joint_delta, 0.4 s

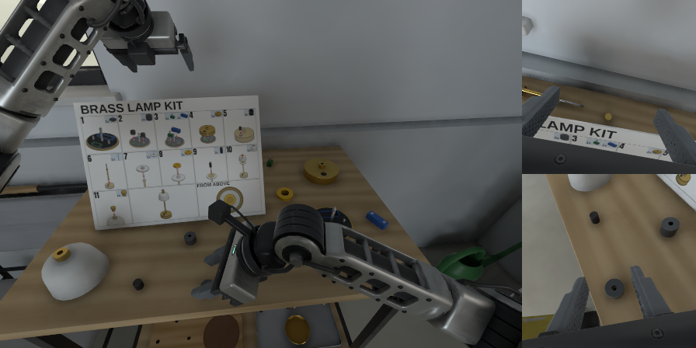R joints 47 15 -69 115 -124 67 -4, 308 137 860, 0 71 -71, 100 -1 -1, 50. L joints 81 40 -43 92 -140 98 41, 608 299 1139, 74 19 -64, 25 -97 0, 110. Torso joints 356. Base. Head 8 38. Camera 126 12 1242, 78 11 -61, 14 -99 0

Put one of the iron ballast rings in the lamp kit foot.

R476501480473476466475500 B500500500 E500499
